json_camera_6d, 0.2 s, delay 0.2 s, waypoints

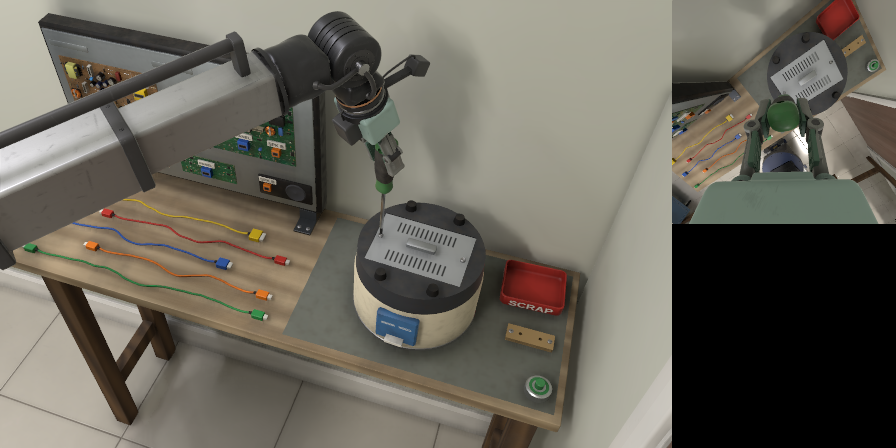R 72 -100 997, 28 48 83, 60 59 -54, 32. Base. Camera 986, 0 -68 -73
{"arm": {"position": [0.072, -0.100, 0.997], "rotation": [0.749, -0.650, 0.128, 0.601, 0.586, -0.543], "gripper": 0.032}, "base": [0.000, 0.000, 0.000]}

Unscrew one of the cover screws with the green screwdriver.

{"arm": {"position": [0.073, -0.102, 0.998], "rotation": [0.863, 0.034, -0.504, -0.390, 0.679, -0.622], "gripper": 0.000}, "base": [0.000, 0.000, 0.000]}
